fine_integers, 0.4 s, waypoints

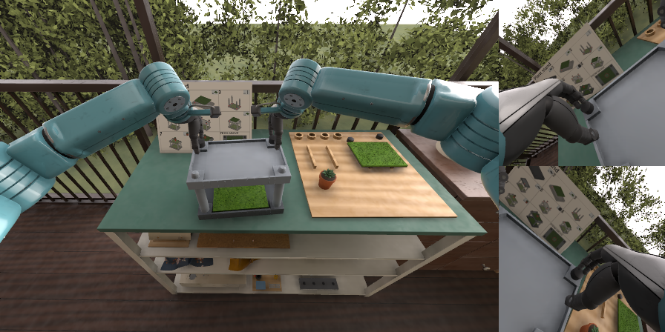R 611 -79 225, 0 0 -100, 100 3 0, 57, tips 15 11 124, 24 83 126, 6 83 126. L 592 152 225, 0 0 -100, -99 -14 0, 56, tips 15 -11 125, 24 -83 125, 6 -82 125. Base. Head 0 44. Camera 140 0 557, 72 0 -69, 0 -100 0
61081,-7877,22537,21826,22582,26,5661,1488,1142,12439,2385,8271,12555,649,8335,12604,59206,15193,22543,23682,-20602,58,5645,1480,-1108,12469,2390,-8267,12532,622,-8238,12514,0,0,0,-5,7608

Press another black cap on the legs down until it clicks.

61681,-7877,22537,21892,22664,70,5459,1491,1288,12439,2387,8117,12557,660,8157,12528,59806,15192,22543,23669,-20591,79,5584,1488,-1114,12471,2391,-8113,12533,624,-8092,12512,-34,28,-2,103,7642
